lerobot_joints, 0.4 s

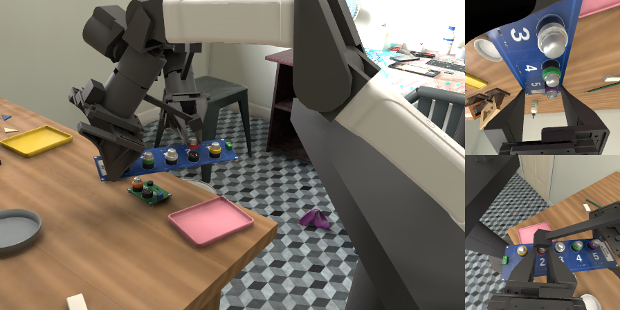R joints 16 38 89 50 42 96, 426 -34 911, -18 73 -66, 98 20 -4, 19. L joints 33 61 36 58 111 52, 558 5 878, 51 9 -85, -36 93 -12, 69. Camera 427 623 1212, -10 -89 -45, -99 7 8
{"right_j1.pos": 15.8, "right_j2.pos": 38.2, "right_j3.pos": 89.4, "right_j4.pos": 50.2, "right_j5.pos": 41.6, "right_j6.pos": 96.1, "right_grip.pos": 25, "left_j1.pos": 33.4, "left_j2.pos": 61.3, "left_j3.pos": 36.3, "left_j4.pos": 58.3, "left_j5.pos": 110.9, "left_j6.pos": 52.1, "left_grip.pos": 92}

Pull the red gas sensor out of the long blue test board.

{"right_j1.pos": 15.8, "right_j2.pos": 36.3, "right_j3.pos": 94.7, "right_j4.pos": 42.7, "right_j5.pos": 41.6, "right_j6.pos": 95.4, "right_grip.pos": 12, "left_j1.pos": 33.4, "left_j2.pos": 61.3, "left_j3.pos": 36.3, "left_j4.pos": 58.3, "left_j5.pos": 110.9, "left_j6.pos": 52.1, "left_grip.pos": 79}
